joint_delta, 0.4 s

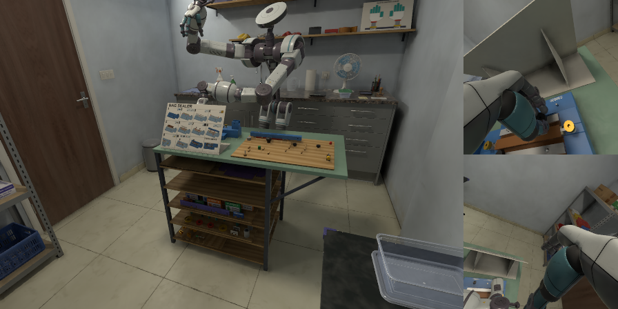R joints 113 47 -57 104 -104 106 -131, 649 -221 1495, 0 0 -100, 100 0 0, 119, tips 21 -14 152, 30 130 154, 6 130 155. L joints 69 1 -73 80 16 -107 97, 701 -176 921, 0 1 -100, -83 -56 -1, 15, tips 21 -38 153, 33 -71 154, 9 -74 153. Torso joints 544. Base. Camera 1834 1044 1395, -70 -58 -41, -63 78 -4

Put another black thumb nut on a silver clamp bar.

Rt500500500 L499502500503499499501486t500492498i500503499m500504499 B500500500
